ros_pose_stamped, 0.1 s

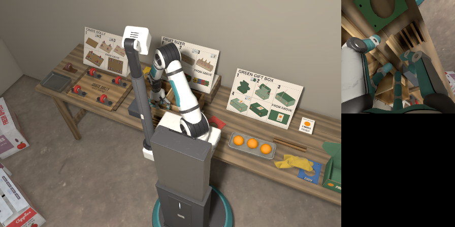R 336 375 153, 2 0 -100, -1 100 0, 74, tips 0 -70 147, 21 -7 147, 19 27 147, -19 26 147, -21 -7 147. Base. Camera -729 -339 1653, 54 32 -78, 44 -90 -7
pose: {position: {x: 0.3362, y: 0.3747, z: 0.1532}, orientation: {x: -0.007, y: 1.000, z: 0.001, w: 0.009}}
gripper: {position: 0.0740}
thumb: {thumb_x: 0.0000, thumb_y: -0.0696, thumb_z: 0.1470}
index: {index_x: 0.0211, index_y: -0.0075, index_z: 0.1471}
middle: {middle_x: 0.0193, middle_y: 0.0266, middle_z: 0.1467}
ring: {ring_x: -0.0194, ring_y: 0.0262, ring_z: 0.1467}
little: {little_x: -0.0213, little_y: -0.0070, little_z: 0.1467}
base: {forward: 0.0000, left: 0.0000, turn_left: 0.000}

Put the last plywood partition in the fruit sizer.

pose: {position: {x: 0.3366, y: 0.3746, z: 0.1454}, orientation: {x: -0.003, y: 1.000, z: 0.001, w: 0.004}}
gripper: {position: 0.0742}
thumb: {thumb_x: 0.0000, thumb_y: -0.0695, thumb_z: 0.1470}
index: {index_x: 0.0213, index_y: -0.0075, index_z: 0.1471}
middle: {middle_x: 0.0193, middle_y: 0.0267, middle_z: 0.1466}
ring: {ring_x: -0.0196, ring_y: 0.0268, ring_z: 0.1472}
little: {little_x: -0.0206, little_y: -0.0071, little_z: 0.1471}
